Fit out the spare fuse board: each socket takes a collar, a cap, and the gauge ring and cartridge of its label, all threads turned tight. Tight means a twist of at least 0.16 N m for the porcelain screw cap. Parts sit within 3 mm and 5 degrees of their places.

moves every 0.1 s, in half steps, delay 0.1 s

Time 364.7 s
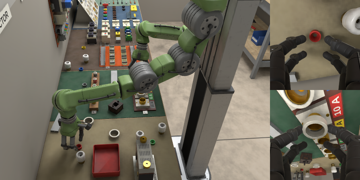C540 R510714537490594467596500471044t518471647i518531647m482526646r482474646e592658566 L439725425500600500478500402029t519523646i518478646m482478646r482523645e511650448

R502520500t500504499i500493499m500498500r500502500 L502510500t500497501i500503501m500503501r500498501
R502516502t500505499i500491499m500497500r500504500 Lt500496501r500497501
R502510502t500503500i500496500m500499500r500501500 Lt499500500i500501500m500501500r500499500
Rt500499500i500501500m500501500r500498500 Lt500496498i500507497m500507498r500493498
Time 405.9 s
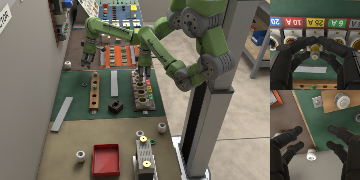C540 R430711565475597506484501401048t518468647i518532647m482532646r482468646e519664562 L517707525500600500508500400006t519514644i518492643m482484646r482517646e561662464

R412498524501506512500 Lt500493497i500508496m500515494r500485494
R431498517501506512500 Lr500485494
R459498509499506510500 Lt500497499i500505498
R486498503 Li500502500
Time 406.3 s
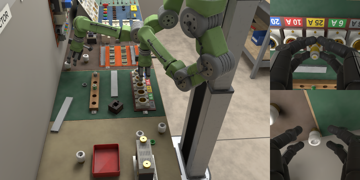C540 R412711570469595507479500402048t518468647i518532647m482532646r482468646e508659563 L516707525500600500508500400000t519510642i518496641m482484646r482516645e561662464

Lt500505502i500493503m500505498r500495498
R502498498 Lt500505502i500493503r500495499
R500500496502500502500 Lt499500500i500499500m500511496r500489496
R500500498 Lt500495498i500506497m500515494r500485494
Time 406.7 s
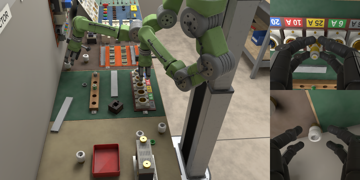C540 R411710570467594507478500402048t518468647i518532647m482532646r482468646e508659563 L517707525500600500508500400007t519514644i518491644m482483646r482517646e561662464

Lt500495498
hold
Lr500486495
R502496496
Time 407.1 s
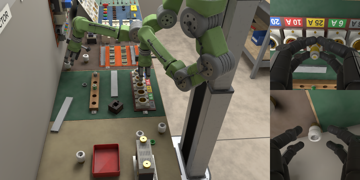C540 R411711570467594508478500402048t518468647i518532647m482532646r482468646e508660563 L516707525500600500508500400000t519510643i518496641m482484646r482516645e561662464

hold
R502498498
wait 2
R496514502 L500504500
R492530505 L498510500
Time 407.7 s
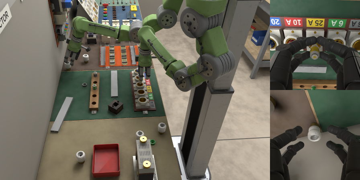C540 R410711570467594508478500402048t518468647i518532647m482532646r482468646e508660563 L516707525500600500508500400000t519510643i518496641m482484646r482516645e561662464

R490534505 L500520500
R490530503t500503500i500497500m500497500r500502500 L500526500
R492522501t500505500i500492500m500492500r500508500 L502528500
R498514502t500505500i500495500m500490500r500510500 L502526498
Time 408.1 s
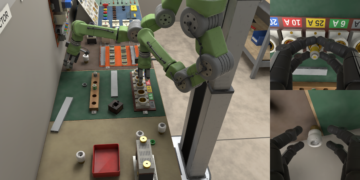C540 R408718571467594508478500402045t518470647i518531647m482531646r482469646e506659563 L516711525500600500508500400000t519510643i518496641m482484646r482516645e561664464

R500506500t500505500i500495500m500495500r500504500 L502520498
Rt500505500i500495500m500496500r500504500 L502514498i500502500
Rt500503499i500495499m500496499r500504499 Lt500503501i500497502m500509497r500491497
Rt500505498i500491497m500490497r500510497 L502500498500502500500t500509503i500487504m500499500r500501500
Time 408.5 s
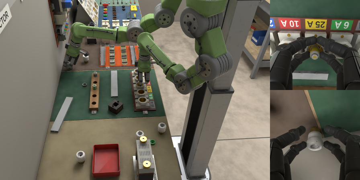C540 R407720571467594508478500402032t518476647i518524647m482525647r482475646e506659563 L516716525500600500508500400000t519510643i518496642m482484646r482516645e561666464

Rt500508497i500487495m500484495r500516495 L502498500t500513504i500481505m500493501r500508501
R502496498t500508497i500488496m500484495r500516495 L502498500500500500500t500511503i500483504m500492501r500508501
R504478498500504500500 Li500489502m500492501r500507501
R506458498498510500500i500497499 L502496498t500503500m500496500r500503500
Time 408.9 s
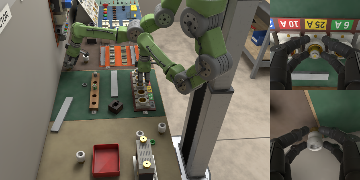C540 R407719571467594508478500402011t518484643i518511642m482524646r482476646e506659563 L516715525500600500508500400028t519523647i518479647m482478646r482523646e561666464

R519432493498512500500t500493504i500511505m500498501r500502501 L504484498m500499500
R535418487500510500500i500512505r500503501 L502468496t500502500i500498500m500499500r500502500
R562432478500510498500t500494503m500497501 L491448483t500507500i500493500m500493500r500507500
R586456472500512498500m500496499r500505500 L481440462t500512500i500487500m500488500r500513500
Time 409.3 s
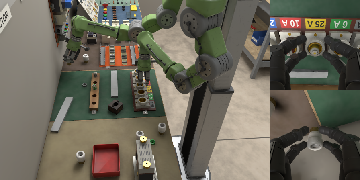C540 R413705569467594510470499405024t518479647i518519646m482525648r482475647e511659562 L516711525500600500507500400035t519525647i518475647m482475647r482525646e561663464

R599478467500512498500m500495499 L466456439t500512500m500488500
R603492465500512498500m500494499r500505499 L452476418t500507500
R603500465500512498500m500494499r500506499 L446490410
R603502465500510498500m500493498 L445498408
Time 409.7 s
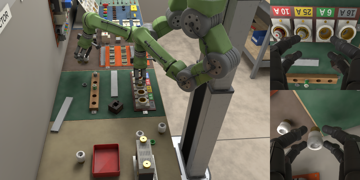C540 R433701563469594513462500408027t518478647i518522647m482525648r482475648e529664560 L507702511500600501508501400058t519537647i518463647m482463647r482537646e564659461

R603502467500510498500r500507498 L443502408r500501500
R603500467500512498500m500493498 L443500408
R605500468500512498500m500492498r500508498e544500503 L445500408e491486507
R605500468500510498500m500492497r500508497e581506514 L445500408
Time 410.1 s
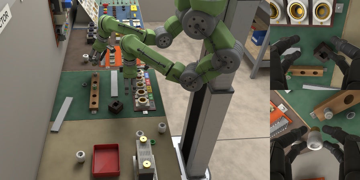C540 R455701556470594516454500411027t518478647i518522647m482524648r482476648e547666560 L495703491501600501508501400059t519538647i518463647m482462647r482538646e564657462

R605502468498510502500r500509497 L445500406
R607502468498512500500m500491497 L443500406
R605502468500512498500r500509497 L445500408
R603502467500512498500m500490497r500510497 L446498412
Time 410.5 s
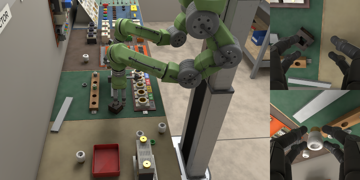C540 R477701549471594518447500415027t518478647i518522647m482524647r482476647e565664567 L483703471501600501508501400059t519538647i518463647m482462647r482538646e557655464

R603502467500512498500 L455500429
R603500467500510500500m500489497e536484561 L468500447
R605500468500510500500r500511497e517490565 L484500473
R601502469500512498500m500488497e497492562
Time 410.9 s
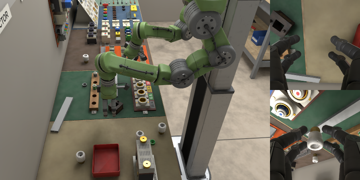C540 R499701542472594520441500420027t518478647i518522647m482524647r482476647e573661580 L475703457500600501508501400059t519538647i518463647m482462647r482538646e550655462

R582502476500512498500e485492547
R559502484500510498500e482492531 L502500500
R531500490500506498500m500487497r500512497e489494513
Rm500487496r500512496e496496504
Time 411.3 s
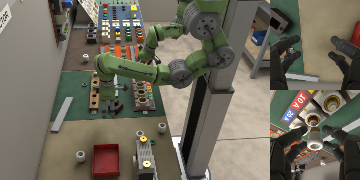C540 R514701538473594522435500424027t518478647i518522647m482524647r482476647e570659587 L475703457500600500508500400059t519538647i518463647m482462647r482538646e550655462

Rr500513496
R502500500m500486496
hold
Rr500514496
